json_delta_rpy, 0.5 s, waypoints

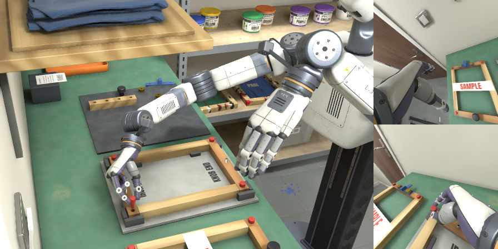R 746 -67 88, -5 71 -70, 100 8 1, 4, tips 15 33 124, 16 60 125, 7 45 63, -10 43 56, -22 42 51. L 611 254 412, 0 0 -100, -97 -24 0, 96, tips 15 12 123, 21 -106 124, 4 -106 125, -13 -107 122, -28 -104 102. Base. Camera 1096 750 924, -44 -70 -56, -86 50 5

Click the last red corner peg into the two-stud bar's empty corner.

{"right": {"position": {"x": 0.3, "y": -0.9, "z": -6.8}, "rotation": {"roll": -0.4, "pitch": -0.6, "yaw": 0.5}, "grip": 0.00, "thumb": {"thumb_x": 1.2, "thumb_y": 13.7, "thumb_z": -4.1}, "index": {"index_x": 2.2, "index_y": -14.0, "index_z": -4.7}, "middle": {"middle_x": 0.0, "middle_y": 0.0, "middle_z": -0.1}, "ring": {"ring_x": -0.2, "ring_y": 0.2, "ring_z": -0.1}, "little": {"little_x": 0.4, "little_y": 0.0, "little_z": -0.1}}, "left": {"position": {"x": 0.4, "y": 0.2, "z": -0.3}}}
